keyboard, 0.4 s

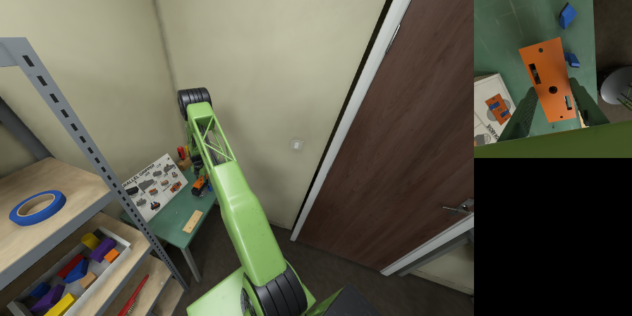R -275 881 855, 0 100 -1, 93 0 -38, 57. Base. Camera 1002, 0 61 79, 100 0 0

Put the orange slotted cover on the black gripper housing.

> a13 f4 s9 x8
